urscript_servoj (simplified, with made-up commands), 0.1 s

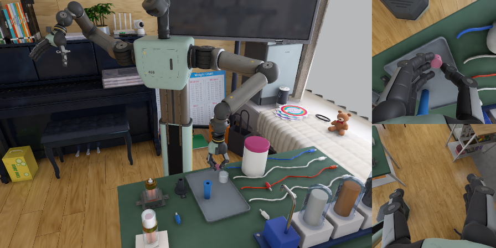R joints 69 123 -21 131 -77 24 -167, 359 -490 545, 68 -6 -73, 18 -95 24, 126, tips 0 -75 145, 23 74 147, 0 74 147, -23 74 147. L joints 89 68 -118 117 -64 -13 47, 391 354 65, 0 0 -100, -1 100 0, 18, tips 0 23 145, 23 -8 147, 0 -13 147, -23 -4 146. Torso joints 920. Base. Camera 1361 438 838, -85 -21 -48, -23 97 -1
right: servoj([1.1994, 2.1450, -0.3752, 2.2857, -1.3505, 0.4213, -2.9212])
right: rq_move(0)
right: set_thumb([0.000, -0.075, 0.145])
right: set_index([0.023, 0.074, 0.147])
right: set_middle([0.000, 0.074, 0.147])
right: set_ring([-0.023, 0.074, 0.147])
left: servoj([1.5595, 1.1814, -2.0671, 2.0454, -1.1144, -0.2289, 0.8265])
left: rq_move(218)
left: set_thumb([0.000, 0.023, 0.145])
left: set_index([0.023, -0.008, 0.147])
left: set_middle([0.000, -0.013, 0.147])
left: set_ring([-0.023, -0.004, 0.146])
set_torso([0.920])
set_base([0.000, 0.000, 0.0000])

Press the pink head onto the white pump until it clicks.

right: servoj([1.1972, 2.1432, -0.3755, 2.2852, -1.3498, 0.4190, -2.9207])
left: servoj([1.5856, 1.0697, -2.0032, 2.0103, -1.1847, -0.1636, 1.0434])
left: rq_move(251)
left: set_thumb([0.000, 0.013, 0.142])
left: set_index([0.023, -0.005, 0.145])
left: set_middle([0.000, -0.009, 0.145])
left: set_ring([-0.023, -0.001, 0.145])
set_base([0.000, 0.000, 0.0003])
